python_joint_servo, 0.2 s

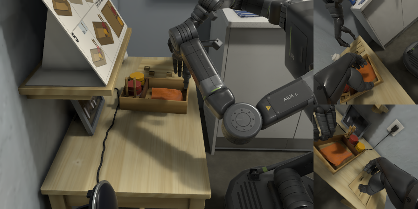R joints 96 65 -76 126 -114 75 -129, 481 -225 139, 0 0 -100, 98 20 0, 45, tips 15 17 125, 21 77 125, 4 77 125, -12 78 121, -28 80 109. L joints 74 20 -47 96 85 -92 -30, 474 8 131, 1 1 -100, 10 99 1, 58, tips 15 -10 124, 21 -84 126, 4 -83 125, -13 -84 122, -27 -83 109. Torso joints 173. Base. Camera 542 985 641, 3 -85 -53, -100 -4 0
right.servo_j([1.667, 1.131, -1.326, 2.195, -1.994, 1.307, -2.256])
right.gripper.move(0.045)
right.move_thumb(0.015, 0.017, 0.125)
right.move_index(0.021, 0.077, 0.125)
right.move_middle(0.004, 0.077, 0.125)
right.move_ring(-0.012, 0.078, 0.121)
right.move_little(-0.028, 0.080, 0.109)
left.servo_j([1.294, 0.347, -0.813, 1.681, 1.488, -1.610, -0.528])
left.gripper.move(0.058)
left.move_thumb(0.015, -0.010, 0.124)
left.move_index(0.021, -0.084, 0.126)
left.move_middle(0.004, -0.083, 0.125)
left.move_ring(-0.013, -0.084, 0.122)
left.move_little(-0.027, -0.083, 0.109)
torso.move(0.173)
base.move(0.000, 0.000, 0.000)

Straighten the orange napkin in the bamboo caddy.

right.servo_j([1.666, 1.132, -1.326, 2.194, -1.994, 1.305, -2.257])
right.move_thumb(0.015, 0.016, 0.125)
right.move_middle(0.004, 0.076, 0.125)
right.move_ring(-0.012, 0.077, 0.121)
left.servo_j([1.290, 0.433, -0.754, 1.766, 1.561, -1.656, -0.505])
left.gripper.move(0.060)
left.move_thumb(0.015, -0.009, 0.124)
left.move_index(0.021, -0.084, 0.125)
left.move_middle(0.004, -0.084, 0.125)
left.move_ring(-0.013, -0.085, 0.122)
left.move_little(-0.027, -0.086, 0.109)
